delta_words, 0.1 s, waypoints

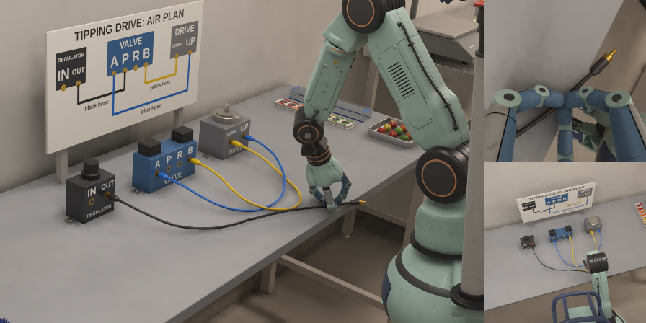R 319 914 1814, 39 90 18, 77 -21 -60, 1, tips 0 -10 134, 6 3 134, -7 4 134. Base. Camera 1769, 4 41 91, 100 -9 0

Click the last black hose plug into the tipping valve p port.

R right 0 close 1t500509495i490494492m511494491 B499500500
